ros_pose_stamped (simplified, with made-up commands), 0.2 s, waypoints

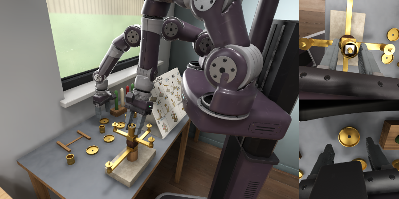R 551 -207 61, 0 0 -100, -32 -95 0, 68. L 325 74 182, 17 30 -94, 88 -48 1, 40. Base. Camera 216 614 582, 8 -89 -44, -99 -12 5
right_pose: {position: {x: 0.5512, y: -0.2074, z: 0.0606}, orientation: {x: 0.987, y: -0.163, z: 0.001, w: 0.000}}
right_gripper: {position: 0.0679}
left_pose: {position: {x: 0.3252, y: 0.0739, z: 0.1817}, orientation: {x: -0.847, y: -0.501, z: -0.153, w: 0.088}}
left_gripper: {position: 0.0401}
base: {forward: 0.0000, left: 0.0000, turn_left: 0.000}

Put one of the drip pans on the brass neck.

right_pose: {position: {x: 0.5512, y: -0.2075, z: 0.0525}, orientation: {x: 0.987, y: -0.163, z: 0.001, w: 0.000}}
left_pose: {position: {x: 0.3229, y: 0.0710, z: 0.1915}, orientation: {x: -0.847, y: -0.501, z: -0.153, w: 0.087}}
base: {forward: 0.0000, left: -0.0001, turn_left: 0.001}
